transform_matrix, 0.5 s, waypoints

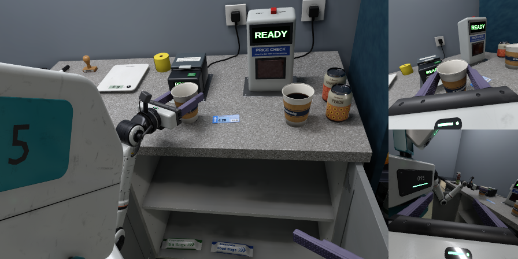R 332 -87 1065, -24 97 -7, 97 24 5, 128. L 564 526 1006, 94 33 -10, 33 -95 0, 78. Camera 129 -267 1553, 38 70 -61, 82 -56 -13
right matrix: -0.062 0.969 -0.239 0.332 0.056 0.242 0.969 -0.087 0.996 0.047 -0.069 1.065; gripper: 0.128
left matrix: 0.092 0.327 0.941 0.564 0.034 -0.945 0.325 0.526 0.995 0.002 -0.099 1.006; gripper: 0.078

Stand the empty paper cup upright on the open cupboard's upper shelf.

right matrix: -0.063 0.969 -0.239 0.332 0.056 0.242 0.969 -0.087 0.996 0.047 -0.069 1.065
left matrix: 0.093 0.328 0.940 0.564 0.036 -0.945 0.326 0.526 0.995 0.003 -0.100 1.022
